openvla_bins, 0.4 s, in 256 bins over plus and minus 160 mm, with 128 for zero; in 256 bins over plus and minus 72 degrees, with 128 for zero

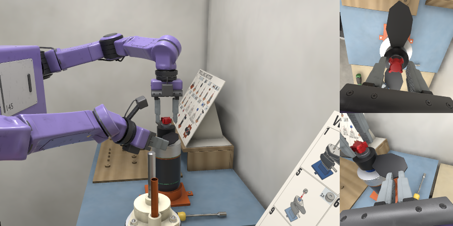R -25 88 830, 66 30 68, 66 20 -73, 12. L -11 15 925, 0 97 25, 100 -2 8, 44. Base. Camera 535, 0 -97 -26

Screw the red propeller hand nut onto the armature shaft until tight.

128 128 128 128 128 128 33 128 128 128 128 128 128 68 128 128 128
